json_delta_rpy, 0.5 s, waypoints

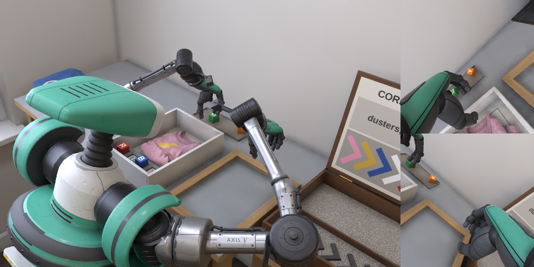R 544 -172 164, 9 1 -100, 99 12 9, 34, tips 15 22 125, 21 71 125, 4 71 125, -13 71 121, -28 74 109. L 621 98 137, -8 1 -100, -99 14 8, 47, tips 15 -16 124, 24 -78 125, 7 -78 125, -10 -40 66, -22 -39 60. Base. Camera -279 -724 873, 60 57 -56, 70 -72 2

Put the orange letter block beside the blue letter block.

{"right": {"position": {"x": -0.1, "y": 0.1, "z": 0.0}, "thumb": {"thumb_x": 0.0, "thumb_y": 0.1, "thumb_z": 0.0}, "index": {"index_x": 0.0, "index_y": 0.1, "index_z": 0.0}, "middle": {"middle_x": 0.0, "middle_y": 0.4, "middle_z": 0.8}, "ring": {"ring_x": 0.4, "ring_y": 0.5, "ring_z": 0.5}, "little": {"little_x": 0.0, "little_y": 0.1, "little_z": 0.0}}, "left": {"position": {"x": 110.7, "y": -24.4, "z": -33.5}, "rotation": {"roll": 0.6, "pitch": 1.7, "yaw": 32.8}, "thumb": {"thumb_x": 0.2, "thumb_y": -0.3, "thumb_z": 0.0}, "index": {"index_x": 0.0, "index_y": -0.1, "index_z": 0.0}, "middle": {"middle_x": 0.0, "middle_y": -0.1, "middle_z": 0.0}, "ring": {"ring_x": -0.1, "ring_y": -0.3, "ring_z": -0.5}, "little": {"little_x": 0.2, "little_y": 0.1, "little_z": 0.0}}}
